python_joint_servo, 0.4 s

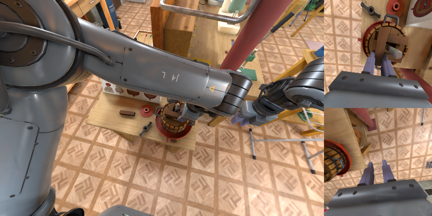R joints 135 43 -131 112 -72 27 -28, 458 -268 204, 0 0 -100, -1 -100 0, 26. L joints 128 -7 -117 93 -70 37 90, 428 -27 195, 2 20 -98, 100 -6 0, 22. Torso joints 552. Base. Camera 222 15 645, 45 11 -89, 24 -97 0
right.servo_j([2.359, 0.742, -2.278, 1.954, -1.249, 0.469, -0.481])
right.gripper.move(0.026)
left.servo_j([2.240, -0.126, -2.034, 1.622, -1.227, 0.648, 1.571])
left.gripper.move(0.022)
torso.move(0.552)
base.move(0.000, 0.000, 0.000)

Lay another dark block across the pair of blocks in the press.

left.servo_j([2.239, -0.124, -2.034, 1.623, -1.226, 0.647, 1.571])
left.gripper.move(0.034)
